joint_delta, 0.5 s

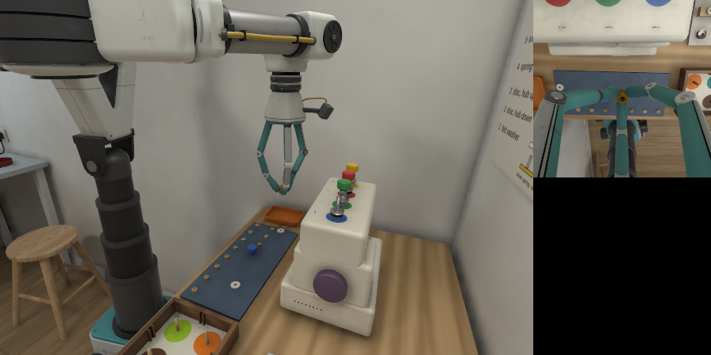R joints 89 38 -88 93 -91 91 6, 528 -110 254, 0 0 -100, -66 -75 0, 9, tips 0 -10 199, 9 6 199, -11 6 199. Torso joints 420. Base. Camera 615 -671 500, -20 91 -36, 98 22 1

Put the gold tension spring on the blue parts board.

R426415453541428427634491t500506498i493496498m507495497 T499 B500500500
